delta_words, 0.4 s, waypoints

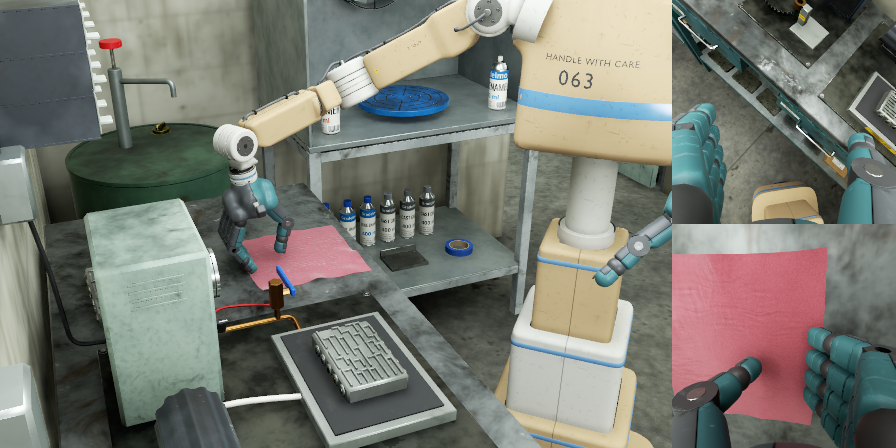R -186 804 1531, 15 99 5, -92 15 -35, 55, tips 0 -42 181, 43 39 183, 14 39 183, -14 39 183, -43 39 183. L 479 589 948, -41 82 -40, -87 -21 45, 156, tips 0 97 180, 43 -93 183, 14 -93 183, -14 -93 183, -43 -93 183. Camera 837, -1 44 90, 100 2 0

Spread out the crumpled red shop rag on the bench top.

R left 4 up 6 near 3 ccw 1 tipleft 2 close 2t500504499i500499500m500499500r500499500l500499500 L away 1
